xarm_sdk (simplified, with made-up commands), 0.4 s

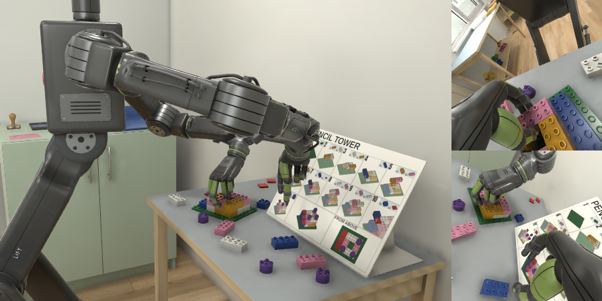R 500 -119 140, 0 0 -100, 27 96 0, 47, tips 15 16 124, 24 77 125, 7 78 125, -10 40 66, -22 39 60. L 381 95 45, 3 -4 -100, 80 60 0, 26, tips 15 -26 124, 24 -66 125, 7 -67 124, -10 -43 56, -22 -42 51. Base. Camera 68 -1175 549, 24 94 -26, 97 -24 3
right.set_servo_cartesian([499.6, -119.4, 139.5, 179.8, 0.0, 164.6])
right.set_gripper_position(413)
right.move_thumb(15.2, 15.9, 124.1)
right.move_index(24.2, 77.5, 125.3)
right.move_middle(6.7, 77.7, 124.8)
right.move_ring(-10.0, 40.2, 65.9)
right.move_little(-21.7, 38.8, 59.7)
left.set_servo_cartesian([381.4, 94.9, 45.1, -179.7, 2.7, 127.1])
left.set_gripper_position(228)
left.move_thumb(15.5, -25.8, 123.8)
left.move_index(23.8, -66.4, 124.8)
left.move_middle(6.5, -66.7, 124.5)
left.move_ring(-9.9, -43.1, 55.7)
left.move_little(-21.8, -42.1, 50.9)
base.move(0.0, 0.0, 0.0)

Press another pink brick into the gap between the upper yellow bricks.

right.set_servo_cartesian([500.7, -119.6, 139.4, 179.8, -0.1, 164.5])
right.set_gripper_position(412)
right.move_thumb(15.4, 15.4, 124.1)
right.move_index(24.2, 77.4, 125.3)
right.move_middle(6.7, 77.6, 124.8)
right.move_little(-21.5, 38.8, 59.8)
left.set_servo_cartesian([380.8, 94.8, 46.1, -179.7, 2.0, 127.1])
left.set_gripper_position(341)
left.move_thumb(14.8, -18.0, 123.9)
left.move_index(23.3, -74.2, 125.0)
left.move_middle(6.4, -74.3, 124.7)
left.move_ring(-9.9, -42.3, 57.6)
left.move_little(-21.1, -41.1, 51.9)
base.move(0.1, 0.0, 0.0)
